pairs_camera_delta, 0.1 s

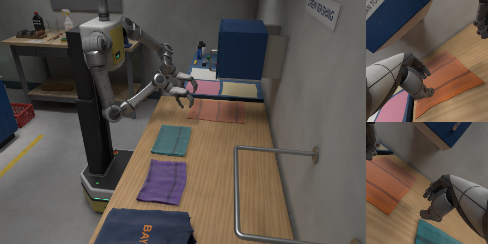R 21 -105 1779, 30 84 44, 94 -19 -27, 36, tips 14 25 134, 25 77 135, 6 77 135, -12 77 132. L 51 -210 1957, 29 85 45, -94 19 27, 36, tips 14 -25 134, 24 -76 135, 6 -76 135, -12 -77 132. Base. Camera 1749, 1 -86 -51

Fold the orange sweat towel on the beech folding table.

R: position x=+0 y=+0 z=+0 rotation rx=+0.1 ry=+0.0 rz=+0.0 grip=+1 thumb thumb_x=+0 thumb_y=-1 thumb_z=+0 index index_x=+0 index_y=+1 index_z=+0 ring ring_x=+0 ring_y=+1 ring_z=+0 | L: position x=+0 y=+0 z=+0 rotation rx=+0.1 ry=+0.0 rz=+0.0 grip=+1 thumb thumb_x=+0 thumb_y=+1 thumb_z=+0 index index_x=+0 index_y=-1 index_z=+0 middle middle_x=+0 middle_y=-1 middle_z=+0 ring ring_x=+0 ring_y=-1 ring_z=+0 | base forward=+0 left=+0 turn_left=+0.0
